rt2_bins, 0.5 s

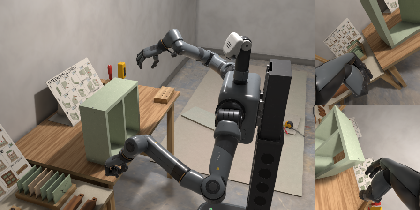R 559 -191 371, 33 -23 -92, 85 49 18, 50, tips 17 14 123, 27 80 125, 6 80 124, -16 81 121. L 520 383 82, 0 2 -100, -100 0 0, 0, tips 23 -44 81, 23 -47 124, 6 -44 75, -13 -40 67. Base. Camera -9 1461 1092, 26 -84 -48, -96 -29 -1

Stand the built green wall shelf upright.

0 127 209 133 93 94 159 122 128 128 128 128 128 128 128 128 128 128 128 128 128 128 128 128 128 128 255 128 128 128 128 128 128 128 128 128 128 128 128 128 128 128
